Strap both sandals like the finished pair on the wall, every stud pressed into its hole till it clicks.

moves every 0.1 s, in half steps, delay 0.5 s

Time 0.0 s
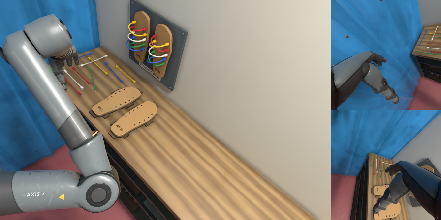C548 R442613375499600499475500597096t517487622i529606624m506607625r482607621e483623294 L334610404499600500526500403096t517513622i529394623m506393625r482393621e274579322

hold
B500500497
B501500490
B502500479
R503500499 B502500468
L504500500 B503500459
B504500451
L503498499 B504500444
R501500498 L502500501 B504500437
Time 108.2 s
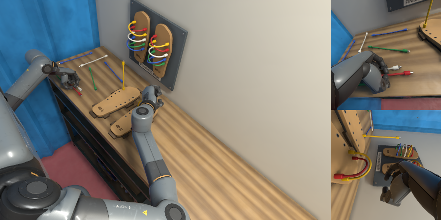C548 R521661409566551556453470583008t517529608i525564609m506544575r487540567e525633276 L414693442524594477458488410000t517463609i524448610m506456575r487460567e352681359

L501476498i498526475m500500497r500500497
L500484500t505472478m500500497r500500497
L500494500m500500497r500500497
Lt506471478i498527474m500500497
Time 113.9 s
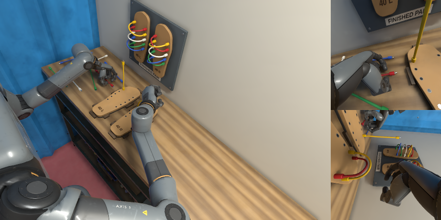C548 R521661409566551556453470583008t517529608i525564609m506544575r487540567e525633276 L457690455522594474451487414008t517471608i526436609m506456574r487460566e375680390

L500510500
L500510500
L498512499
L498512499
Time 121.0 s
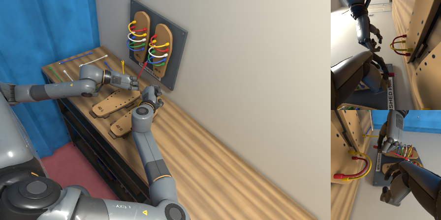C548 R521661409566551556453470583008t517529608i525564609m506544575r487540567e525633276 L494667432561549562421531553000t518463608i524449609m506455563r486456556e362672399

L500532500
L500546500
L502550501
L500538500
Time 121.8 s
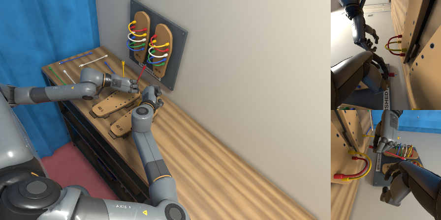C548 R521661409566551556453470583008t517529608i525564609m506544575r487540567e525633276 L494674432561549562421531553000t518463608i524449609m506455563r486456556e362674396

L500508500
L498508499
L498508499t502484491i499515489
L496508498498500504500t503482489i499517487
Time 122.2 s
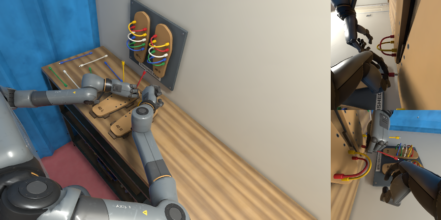C548 R521661409566551556453470583008t517529608i525564609m506544575r487540567e525633276 L494679432561549562421531553000t518463608i524449609m506455563r486456556e362674395

L494508499495500504500t503479487i498519484
L491512500494500506500t504476485i499521482
L489514499494498506500t504474482i498523479
Lt505472480i498525477
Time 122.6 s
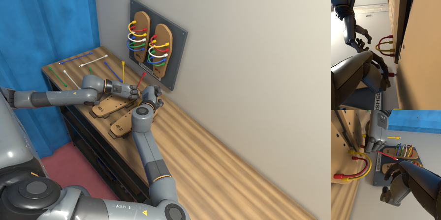C548 R521660408566551556453470583008t517529608i525564609m506544575r487540567e525633276 L494681432561549562421531553000t518463608i524449609m506455563r486456556e362675394

hold
hold
hold
hold
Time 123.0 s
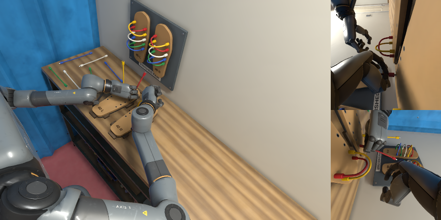C548 R521660408566551556453470583008t517529608i525564609m506544575r487540567e525633276 L493681432560552561420530552000t518462608i524449609m506455563r486456556e361674395

hold
L495518504
L494522506
L494526508
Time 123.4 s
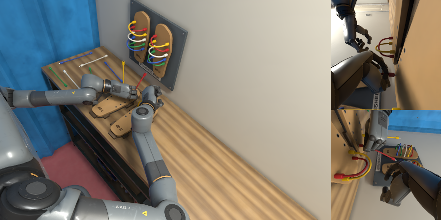C548 R521660408566551556453470583008t517529608i525564609m506544575r487540567e525633276 L493681431559553561420530552000t518462608i524449609m506455563r486456556e361674395

L494530506498500504500
hold
hold
hold
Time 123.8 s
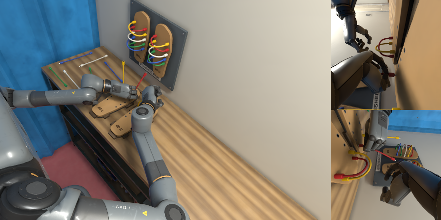C548 R521660408566551556453470583008t517529608i525564609m506544575r487540567e525633276 L493681431560553561420531552000t518462608i524449609m506455563r486456556e360674395

R495486502503502508500t500498500i500502500 L497512505r500501500
R488466498507504522500t500495500i501504500 L496502503t503480487i499518485m500501503r500502503e501502498
R478442495513508536500 L496500503t500495495i500502495m500502507r500503506
R469422490517510550500 Lt499507500i501489500m500500506r500501506
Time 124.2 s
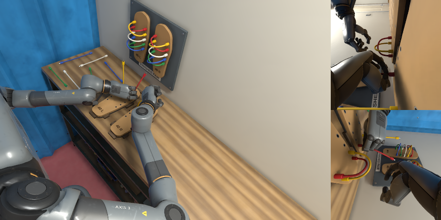C548 R521660408566550556453470583008t517529608i525564609m506544575r487540567e525633276 L493682432560552560420531552000t518462608i524449609m506455563r486456556e360674395

R463414489519512558500 Lt499510500i501487500m500501508r500502507
R462418491522512561500e498502495 Lt499511501i501488501m500500506r500500507
R465428493523512564500e496512498 L496498495t500505501i501495501r500500506
R468436497523512564500 L491498491i500500501r500499504
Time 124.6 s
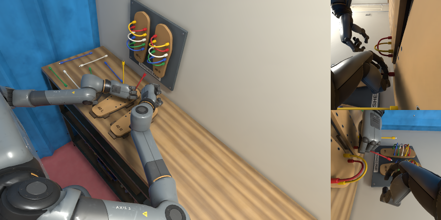C548 R519656408561556556459462583012t517526608i526567609m506544575r487540567e525632275 L493682432559554560420530552000t518462608i524449609m506456565r487458558e360674395

R470448500521510563500 L479490480t501499500i500502500r500500501
R472458501521510563500 L466480471t500499500r500500499
R474468502523510564500 L453464477500498500500r500500498
R475476505523508564500e473560517 L444446495503496499500
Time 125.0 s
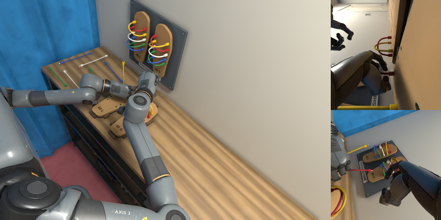C548 R510638406538569561490437577015t517524608i526568609m506544575r487540567e525632273 L492682432559554560420530551009t517472607i526435609m506457574r487460567e360674394

R477488508521506563500 L436438523503494499500
R480498512521506563500 L432438548501494498500
R483510516523508564500 L426448567501494498500
R483518518523506564500 L423460577502494496500
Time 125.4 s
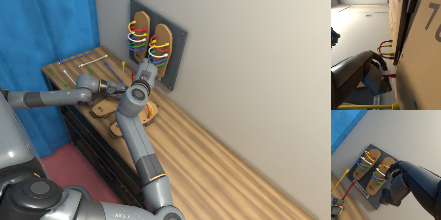C548 R503627406508570571529431566015t517524608i526568609m506544575r487540567e522642276 L486679427559554560420530551008t517471608i525436609m506456575r487460568e353673391

R485528519521504563500e423578518 L422474583504494497500
R487538520521504563500e413572515 L423484586503494499500
R491548525520504565500e399570515 L426492585503494499500
R492558528520504565500e388564515 L433498580
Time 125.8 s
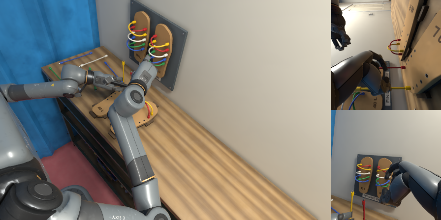C548 R497624408480554581565445553015t517524608i526568609m506544575r487540567e512658281 L472666434557552563418530549008t517471608i525437609m506456575r487459567e339661395

R494570528520504565500e396550513 L449500561500496500500
R498576530520502565500e417534508 L468500540
R498578533520500560500e423524513 L485500519
R496576537518500555500e416516526
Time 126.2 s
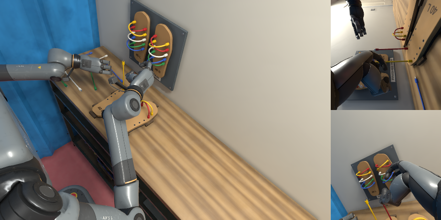C548 R494630413462526589587476544015t517524608i526568609m506544575r487540567e492675284 L454660452555551566417531546008t517471608i525437609m506456575r487459567e325639399

R494558537513500541500
R489536537506500523500
R491516529503500511500e479496527
R495504518e498496517
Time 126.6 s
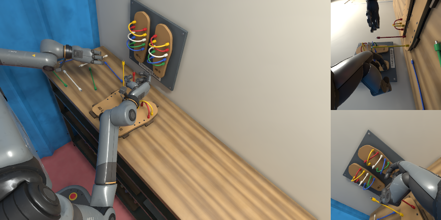C548 R492644420459492591590514541015t517524608i526568609m506544575r487540567e472683287 L445660464554551567416531544008t517471608i525437609m506456575r487459567e322625401

R498500508e503498508
Re501500503
hold
hold
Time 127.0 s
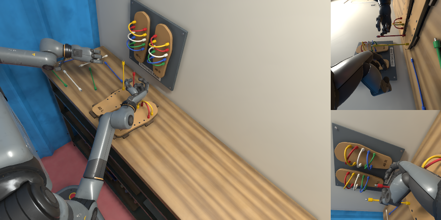C548 R491654428464474590583534544015t517524608i526568609m506544575r487540567e461684294 L445660464554550568416531544008t517471608i525437609m506456575r487459567e322625401

R497498510497502501500t500505500i500495500
R494498520e497494519
R493498517i500495500e504494514
R496502507t500502500i500495500e504498505
R499500502i500495500e504500502
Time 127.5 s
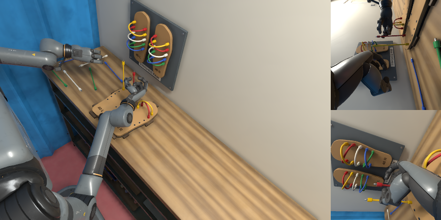C548 R490655430464474589583534544015t517524608i526568609m506544575r487540567e462683295 L445660464554550568416531544008t517471608i525437609m506456575r487459567e322625401

Rt500502500i500495500
Rt500503500i500495500
Rt500503500i500495500
Rt500504500i500494500
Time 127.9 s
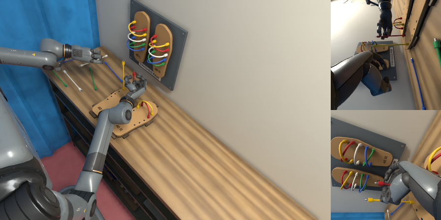C548 R489654433465475590584535543008t517529608i525563609m506544575r487540567e462682298 L445660464554551568416531544008t517471608i525437609m506456575r487459567e322625401

Rt500504499i500494499
Rt500504500i500495499
Rt500505499i500494498
Rt500506497i499494496m500500499
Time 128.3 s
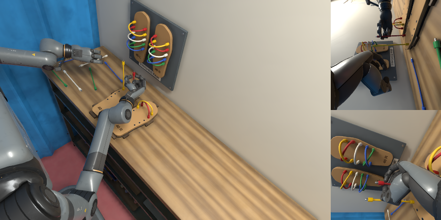C548 R489654433465475590584535543002t518531608i525556609m506544575r487540567e462682298 L445660464554551568416531544008t517471608i525437609m506456575r487459567e322625401

Rt503518490i499484488m500500497r500500498
Rt504527482i498476478r500500497
Rt504524485i499479482m500500497
Rt503519490i499482487m500500497r500500497
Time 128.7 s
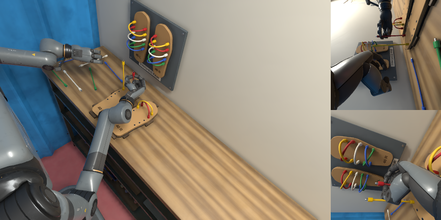C548 R489654433465475590584535543000t518534609i524552610m506544575r487540567e462682298 L445660464554551568416531544008t517471608i525437609m506456575r487459567e322625401

Rt501514493i499486491m500500497r500500497
Ri499487491m500500497
Ri499486491m500500497r500500497
R498500499499500497500t502516492i499485490m500500497
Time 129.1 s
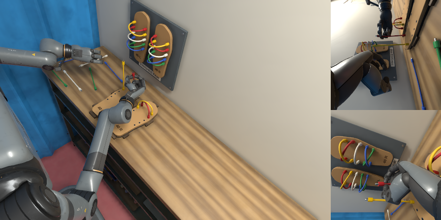C548 R489654433465475590584535543000t518536607i524550608m506544572r487541564e462682298 L445660464554551568416531544008t517471608i525437609m506456575r487459567e322625401

R490500502496500486500m500500497r500501497e510500498
R480500503492502473500t502517491i499484489m500500497r500501497e521498495
R473502504488502467500m500500497e530496495
R470504505486500463500t502518490i499484488m500501498r500501498e537494495
